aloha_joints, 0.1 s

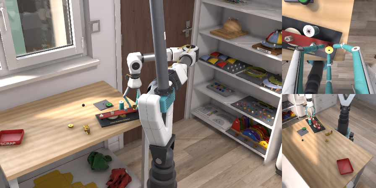R joints 69 95 -64 131 -90 87 4, 328 -356 838, 0 0 -100, -85 -53 0, 35, tips 0 -24 199, 21 12 199, -21 12 200. Torso joints 249. Base. Camera -387 1154 1854, 36 -80 -49, -91 -41 1
[1.209, 1.661, -1.116, 2.286, -1.570, 1.517, 0.072, 0.20, 0.000, -0.024, 0.199, 0.021, 0.012, 0.199, -0.021, 0.012, 0.200, 0.249, 0.000, 0.000, 0.000]

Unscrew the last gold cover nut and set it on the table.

[1.208, 1.663, -1.116, 2.284, -1.567, 1.515, 0.066, 0.20, 0.000, -0.023, 0.199, 0.020, 0.011, 0.199, -0.019, 0.011, 0.200, 0.249, 0.000, 0.000, 0.000]
